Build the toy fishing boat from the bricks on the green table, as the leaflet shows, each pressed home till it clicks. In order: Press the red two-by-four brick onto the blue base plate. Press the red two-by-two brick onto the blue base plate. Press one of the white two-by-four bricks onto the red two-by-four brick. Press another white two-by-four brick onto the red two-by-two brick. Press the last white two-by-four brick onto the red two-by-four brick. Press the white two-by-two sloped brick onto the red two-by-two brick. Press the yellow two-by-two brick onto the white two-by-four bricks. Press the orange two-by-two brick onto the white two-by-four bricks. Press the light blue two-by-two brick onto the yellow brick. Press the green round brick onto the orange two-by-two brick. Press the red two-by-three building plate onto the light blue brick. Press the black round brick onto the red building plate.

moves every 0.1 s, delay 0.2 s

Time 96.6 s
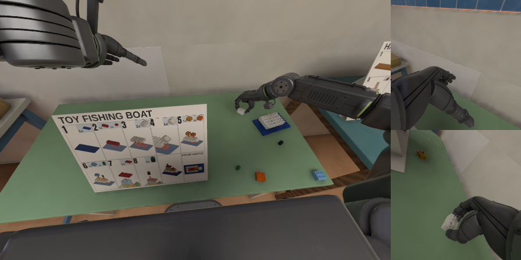C556 R557619354499600500424499565026t513520604i520558605m505558605r492535548l482534543e616559282 L458549333545567558579499439081t513510603i518411604m503411605r489410602l476412586e391512258

R572502497500522500500
R572503497500522500500
R572504497500522500500
R570505497500521499500
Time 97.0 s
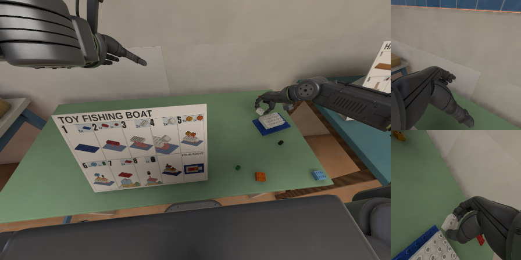C556 R580619353499600500441500581026t513520604i520558605m505558605r492535548l482534543e622558270 L458548333545567558579499439081t513510603i518411604m503411605r489410602l476412586e391512258

R561505497500518499500
R549505497500515499500
R531503497
hold
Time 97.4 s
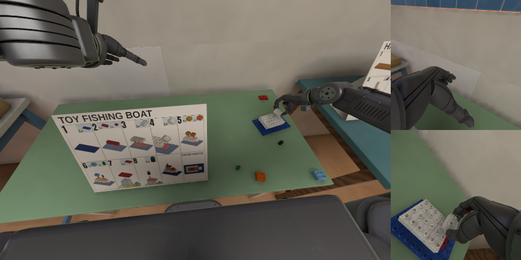C556 R601621353499600500461500592026t513520604i520558605m505558605r492535548l482534543e625558262 L458548333545567558579499439081t513510603i518411604m503411605r489410602l476412586e391512258

R506501499
hold
hold
hold
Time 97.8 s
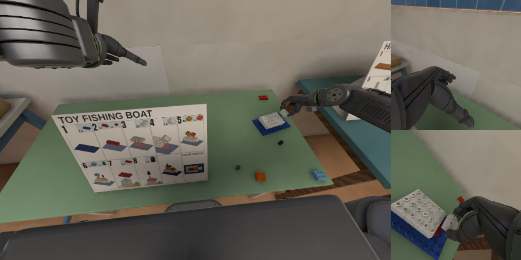C556 R607621352499600500466500594026t513520604i520558605m505558605r492535548l482534543e626558260 L458548333545567558579499439081t513510603i518411604m503411605r489410602l476412586e391512258

R500509497500501500500
R500517495
R499519495500501499500
R498514496500501499500
R497508498
